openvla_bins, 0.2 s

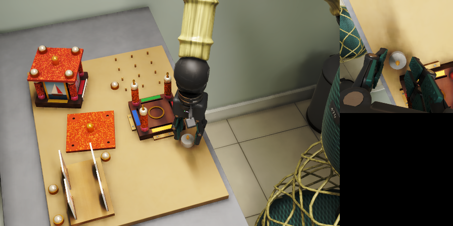R 53 52 1277, 0 65 76, -95 -23 20, 46. Camera 1077, 0 -65 -76

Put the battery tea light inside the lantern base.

127 130 130 128 128 128 105
